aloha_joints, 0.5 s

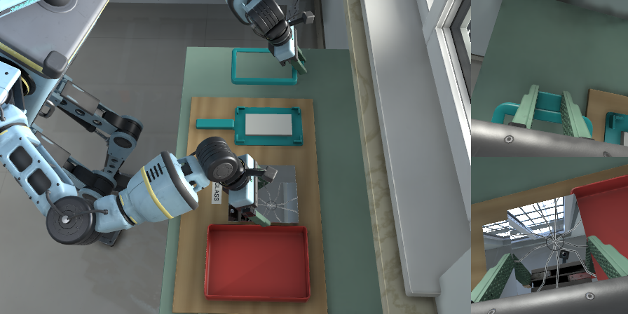R joints 106 36 -63 84 -119 78 26, 696 -211 855, 47 15 -87, 28 -96 -2, 104. L joints 104 34 -63 89 -135 90 61, 681 235 841, 50 13 -85, 27 -96 1, 31. Torso joints 303. Base. Camera 795 -743 1900, -16 51 -85, 95 30 0
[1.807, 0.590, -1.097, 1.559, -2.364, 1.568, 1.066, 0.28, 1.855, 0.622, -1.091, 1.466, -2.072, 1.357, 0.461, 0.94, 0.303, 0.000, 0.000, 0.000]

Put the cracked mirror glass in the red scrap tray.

[1.807, 0.590, -1.097, 1.559, -2.363, 1.569, 1.066, 0.00, 1.859, 0.731, -1.035, 1.267, -1.960, 1.307, 0.162, 0.91, 0.303, 0.000, 0.000, 0.000]
